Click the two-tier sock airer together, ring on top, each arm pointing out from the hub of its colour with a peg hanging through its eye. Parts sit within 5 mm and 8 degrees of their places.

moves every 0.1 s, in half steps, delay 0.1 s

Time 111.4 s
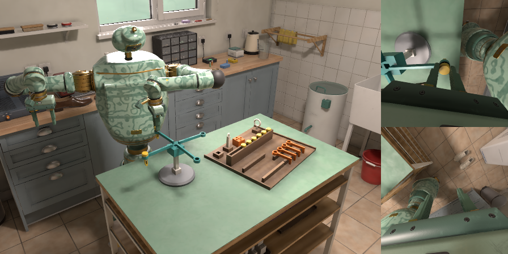C527 R340656561500600501403500476060e289628606 L460676587501600500462500593025e529618605

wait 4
L500500500
hold
hold
L500500500
L500502500
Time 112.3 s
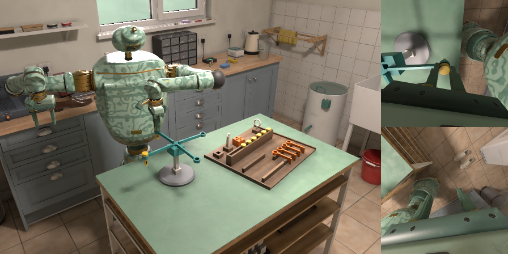C527 R340656561500600501403500476060e289628606 L460676587501600500462500593025e529619605

hold
L502500502500500500512
hold
hold
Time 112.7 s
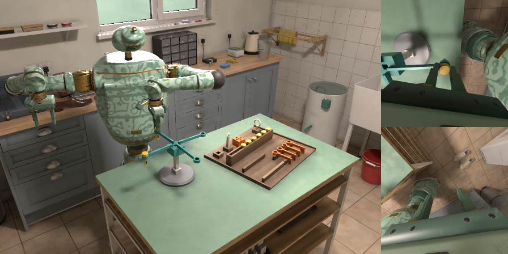C527 R340656561500600501403500476060e289628606 L460677587501600500462500593037e529619605

L500500500
L500498500
L500482502
L504464501
L524450503
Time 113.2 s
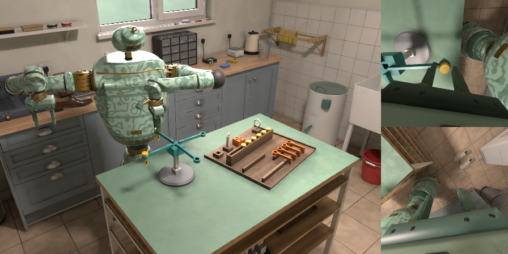C527 R340656561500600501403500476060e289628606 L460675587501600500462500593037e529618606

L552444505500498500500
L592464509500496500500
L622490511502494500500
L634510512502494500500
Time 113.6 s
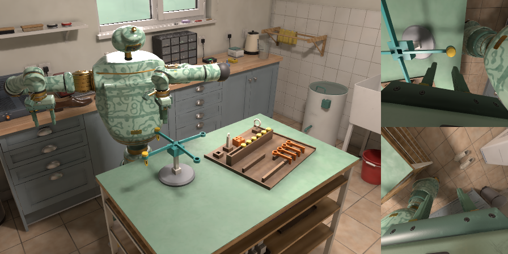C527 R340656561500600501403500476060e289628606 L471665588500600500461501592037e538613616

L634522512500494498500
L634526514500494498500
L634524514500494498500
L634526512500494498500
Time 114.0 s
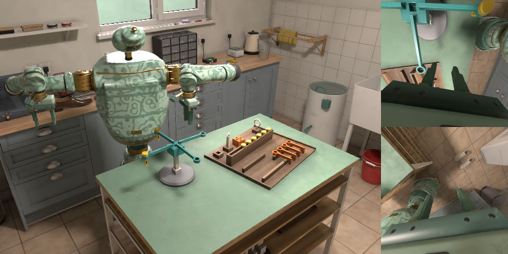C527 R340656561500600501403500476060e289628606 L501669591499600500457499590037e553622640

L636528512500494498500
L636528512500494498500
L634530514501494496500
L632536513499494496500
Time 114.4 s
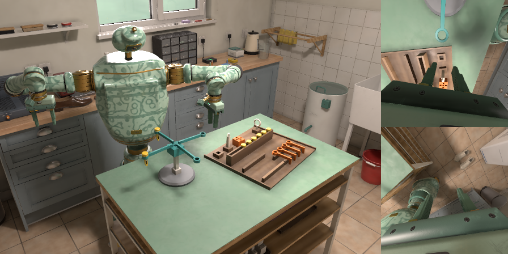C527 R340656561500600501403500476060e289628606 L530675594499600501453499588037e557629660

L628546513498494498500
L618562511500494498500
L598574508500494498500
L562572507
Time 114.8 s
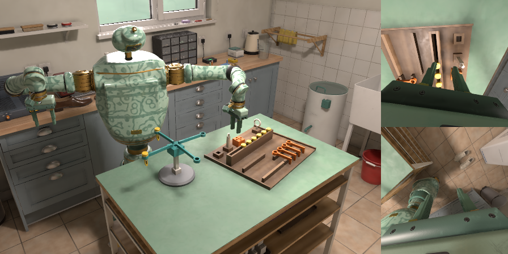C527 R340656561500600501403500476060e289628606 L558685596499600501449499586037e557632667

L528562504
L508542502
L502522500
L502510500
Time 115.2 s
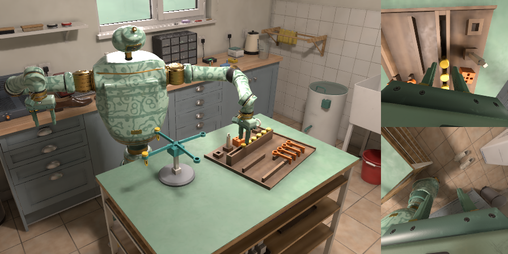C527 R340656561500600501403500476060e289628606 L566698597499600501448499585037e557634667

L500506502
hold
L500502500
hold
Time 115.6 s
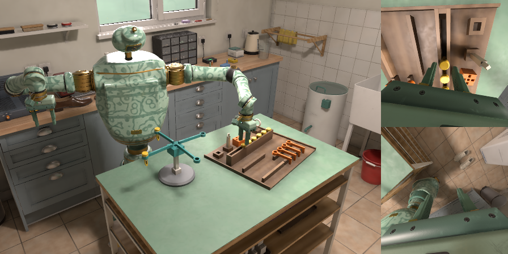C527 R340656561500600501403500476060e289628606 L566700597500600501448499585037e557634667

hold
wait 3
L498500502
hold
hold
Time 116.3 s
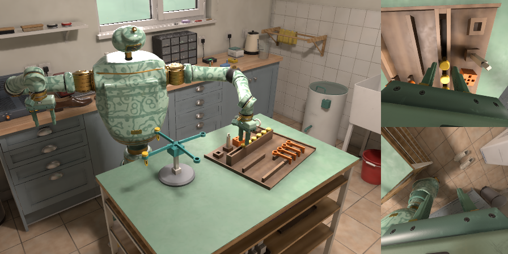C527 R340656561500600501403500476060e289628606 L566700597500600501448499585037e557634667

hold
L500506500
L500514500498500498500
L500522502
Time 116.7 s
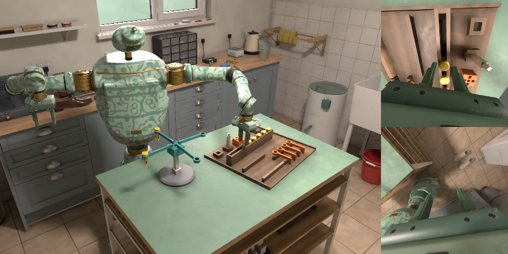C527 R340656561500600501403500476060e289628606 L566701597500600500448500585037e557634667

L499522504
L500514500
L500506500500500500463
hold
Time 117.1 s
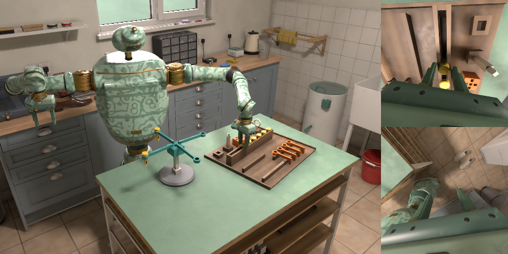C527 R340656561500600501403500476060e289628606 L566705597501600500448500585037e557635667

hold
hold
L500498500
L500484500
L500468500
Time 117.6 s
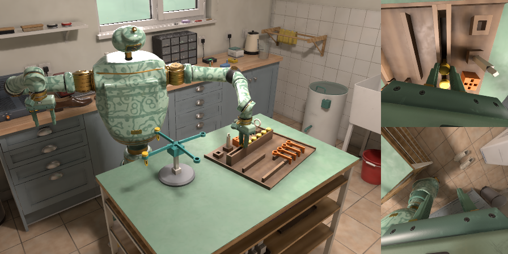C527 R340656561500600501403500476060e289628606 L566705597501600500448500585025e557635667

L500450502
L500436500
L496430497
L490430490
